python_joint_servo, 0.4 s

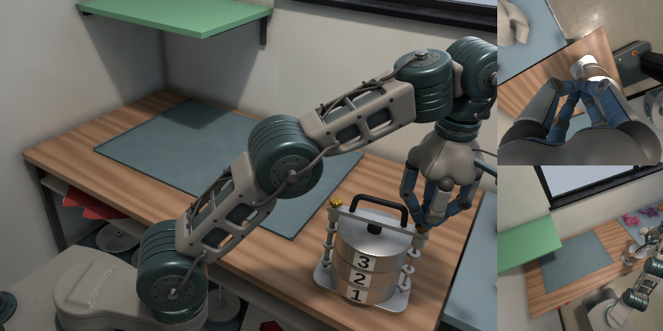R joints 69 -21 33 38 -1 108 -154, 412 -477 209, 0 0 -100, -30 95 0, 3, tips 0 -11 159, 10 0 159, 0 11 159, -10 0 160. Torso joints 480. Base. Camera -223 -524 667, 70 46 -55, 56 -83 2
arm.servo_j([1.200, -0.365, 0.581, 0.670, -0.018, 1.891, -2.694])
arm.gripper.move(0.003)
arm.move_thumb(0.000, -0.011, 0.159)
arm.move_index(0.010, 0.000, 0.159)
arm.move_middle(0.000, 0.011, 0.159)
arm.move_ring(-0.010, 0.000, 0.160)
torso.move(0.480)
base.move(0.000, 0.000, 0.000)

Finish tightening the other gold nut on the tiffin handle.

arm.servo_j([1.230, -0.405, 0.556, 0.771, -0.014, 1.816, -2.614])
arm.gripper.move(0.000)
arm.move_thumb(0.000, -0.004, 0.156)
arm.move_index(0.001, 0.000, 0.155)
arm.move_middle(0.000, 0.002, 0.155)
arm.move_ring(-0.001, 0.000, 0.155)
base.move(0.000, 0.000, -0.001)
